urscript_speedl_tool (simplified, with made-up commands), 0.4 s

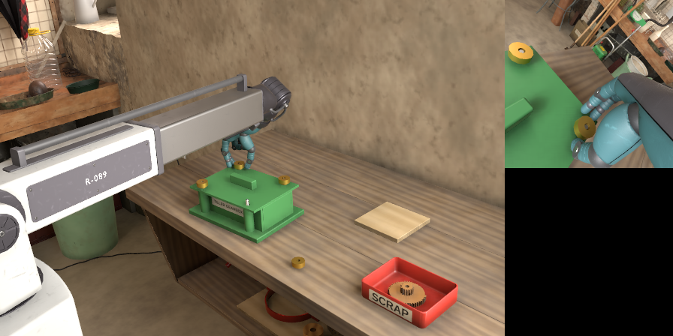R -84 641 1417, 0 100 0, -88 0 47, 36, tips 15 22 122, 24 73 123, 6 73 123, -9 31 78, -18 32 70. Base. Camera 743, -3 42 91, 100 7 0

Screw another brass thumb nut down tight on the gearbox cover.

speedl(in_tool([0.000, -0.001, 0.004, 0.00, 0.00, 0.11]), a=5)
rq_move(193)
set_thumb([0.000, 0.012, 0.000])
set_index([0.000, -0.012, 0.000])
set_middle([0.000, -0.012, 0.000])
set_ring([0.000, 0.000, 0.000])
set_little([0.000, 0.000, 0.000])
set_base([0.000, 0.000, 0.000])
